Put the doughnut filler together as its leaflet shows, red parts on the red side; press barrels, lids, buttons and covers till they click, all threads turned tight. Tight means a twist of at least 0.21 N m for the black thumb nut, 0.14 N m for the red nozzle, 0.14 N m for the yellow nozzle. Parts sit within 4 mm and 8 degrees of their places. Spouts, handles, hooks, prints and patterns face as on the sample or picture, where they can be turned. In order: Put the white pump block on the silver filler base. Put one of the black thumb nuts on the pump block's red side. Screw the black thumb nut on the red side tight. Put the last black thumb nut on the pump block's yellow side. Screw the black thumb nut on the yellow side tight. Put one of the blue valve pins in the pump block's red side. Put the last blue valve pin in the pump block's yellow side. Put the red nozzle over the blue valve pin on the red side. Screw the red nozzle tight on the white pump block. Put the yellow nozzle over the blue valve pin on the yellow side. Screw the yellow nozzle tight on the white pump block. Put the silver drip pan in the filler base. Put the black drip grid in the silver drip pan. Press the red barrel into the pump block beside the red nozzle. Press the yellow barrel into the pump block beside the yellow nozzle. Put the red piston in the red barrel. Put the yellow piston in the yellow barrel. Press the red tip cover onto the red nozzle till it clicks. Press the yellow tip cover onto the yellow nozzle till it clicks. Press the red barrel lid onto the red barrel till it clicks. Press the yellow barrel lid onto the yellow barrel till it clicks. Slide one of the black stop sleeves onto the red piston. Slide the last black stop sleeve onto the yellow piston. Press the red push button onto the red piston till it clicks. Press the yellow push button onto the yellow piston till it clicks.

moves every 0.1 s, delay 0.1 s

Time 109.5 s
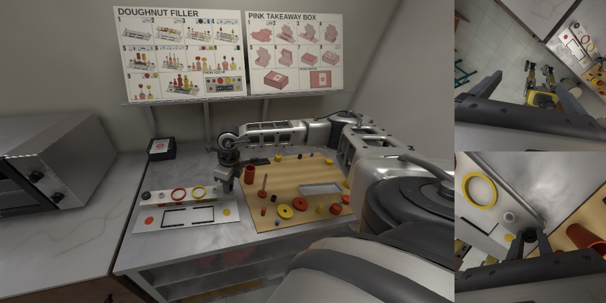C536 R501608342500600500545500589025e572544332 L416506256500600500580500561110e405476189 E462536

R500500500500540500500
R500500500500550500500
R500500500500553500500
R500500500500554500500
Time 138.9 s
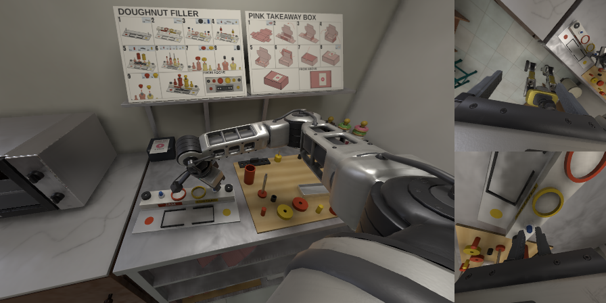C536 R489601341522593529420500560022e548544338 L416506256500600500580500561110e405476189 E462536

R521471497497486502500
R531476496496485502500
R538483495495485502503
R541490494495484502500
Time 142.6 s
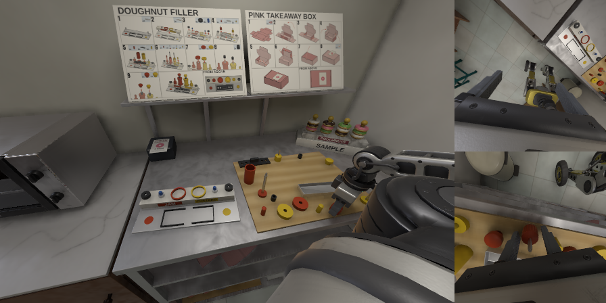C536 R592615325500600500419500441044e616528266 L416505256500600500580500561110e406476189 E462536

R500500500500500500460
R500500500500500500471
hold
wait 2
R500489500500498500500
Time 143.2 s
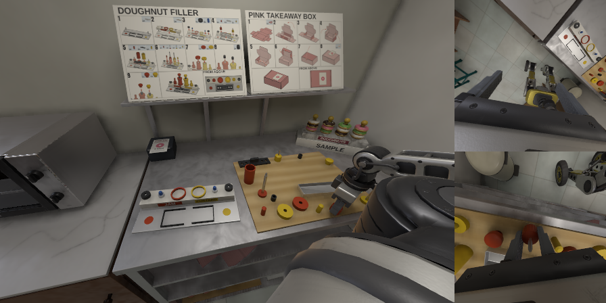C536 R592615325500600500419500441029e616528266 L416506256500600500580500561110e405476189 E462536

R497478500500495500500
R487471500500491500500
R477470501500487500500e499497502
R467476502499486500500e500500511
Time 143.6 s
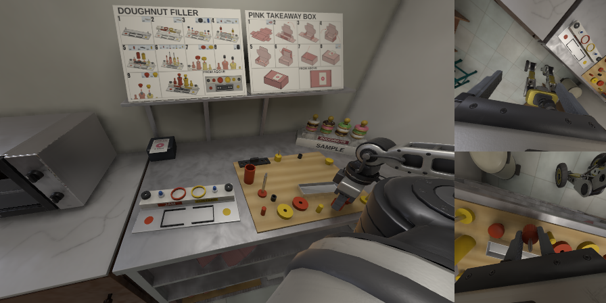C536 R588605326500600500426500433029e616525264 L416506256500600500580500561110e405476189 E462536

R459485503500485500500e500501520
R454492503500485500500e497504531
R451497503500485500500e495506538
R448498503500485500500e492508544
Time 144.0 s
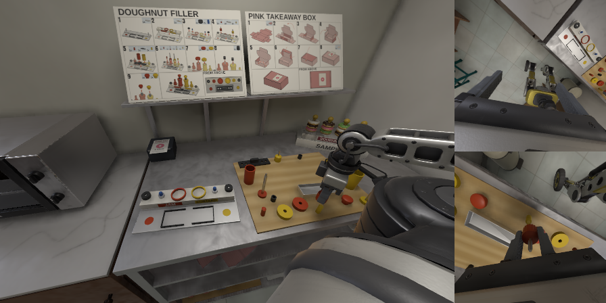C536 R570599327500600500443500418029e615527277 L416506256500600500579500561110e405476189 E462536

R446498504500486501500
R446498504500486501500
R446498503500485500500
R446498503500485500500
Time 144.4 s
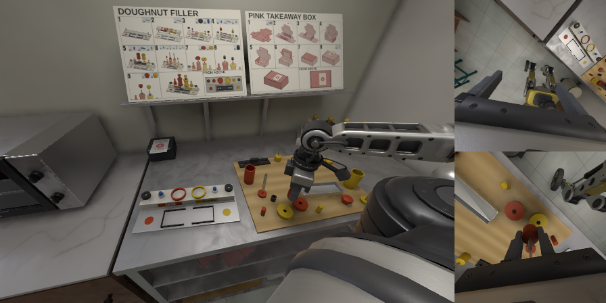C536 R546599328500600500463500407029e608531299 L416506256500600500580500561110e405476189 E462536

R446498503500485501500
R446498503500485501500
R446498503500485500500
R446498504500486500500
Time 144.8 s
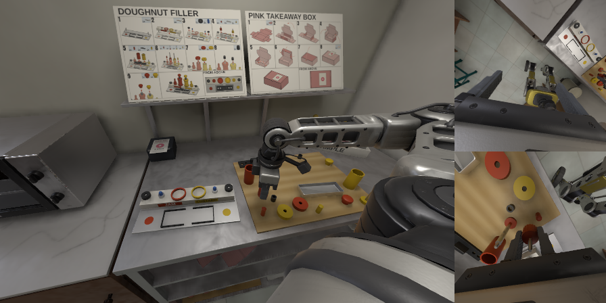C536 R523598330500600500485500401029e591535321 L416506256500600500580500561110e405476189 E462536

R446498504500486500500e450504535
R446498503500485501500
R446498503500485501500
R447498503500485500500
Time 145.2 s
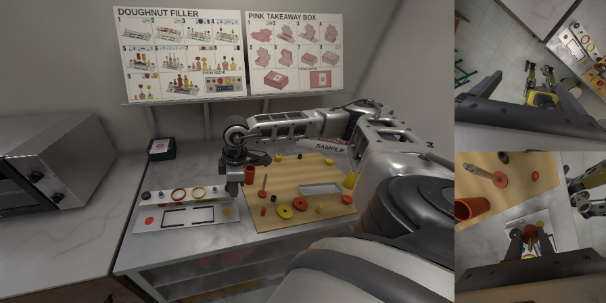C536 R499597331500600500507500400029e568538334 L416506256500600500580500561110e405476189 E462536

R447498503500485500500
R447498503500485501500
R448498503500485501500
R448498503501485501500
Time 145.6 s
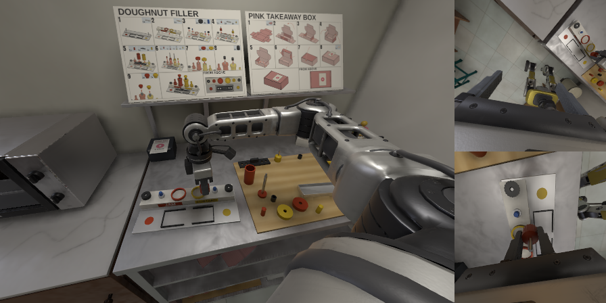C536 R476596333501600499530499405029e544539338 L416506256500600500580500561110e405476189 E462536

R448499504501485501500
R448500504500485501500
R450501504500486501500
R459502503501489501500
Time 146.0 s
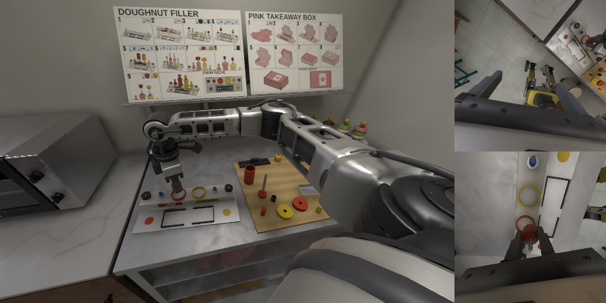C536 R453596334500600499551499414029e522539336 L416506256500600500580500561110e405476189 E462536

R470503502501491500500
R485506502
R496508501
R500508501500500501500
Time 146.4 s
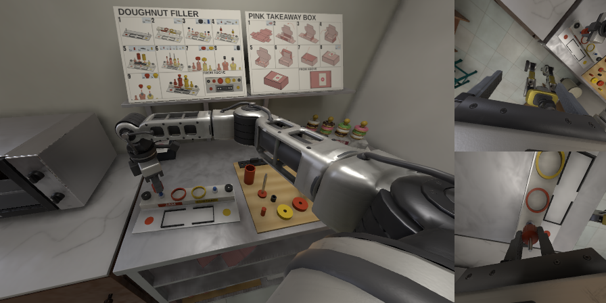C536 R442598335501600500559499420029e514540333 L416506256500600500580500561110e405476189 E462536

R500505501
hold
R501501500
hold
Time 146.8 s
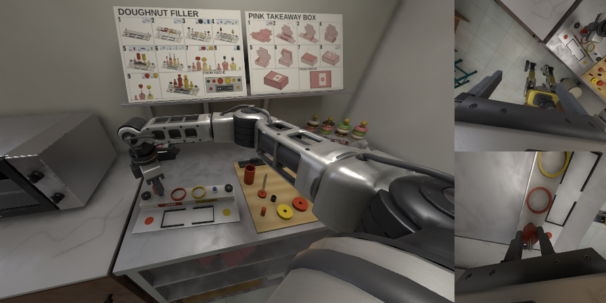C536 R442600335500600500559500420029e514541333 L416506256500600500580500561110e405476189 E462536

hold
hold
R500501499
R501502499
R501507500
